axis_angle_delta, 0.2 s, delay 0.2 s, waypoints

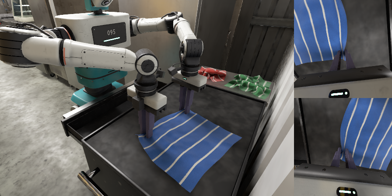R 516 -202 973, 1 0 -100, 99 -10 1, 17. L 559 8 973, 2 0 -100, -98 20 -2, 17. Base. Camera 780 -538 1382, -52 67 -53, 79 61 0

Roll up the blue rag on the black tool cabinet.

right position: 0.5 -0.1 -0.2; rotation: 0.79 0.59 0.17 0.1; gripper: 1.0
left position: 0.4 -0.1 -0.4; rotation: 0.67 0.73 -0.14 0.3; gripper: 1.1
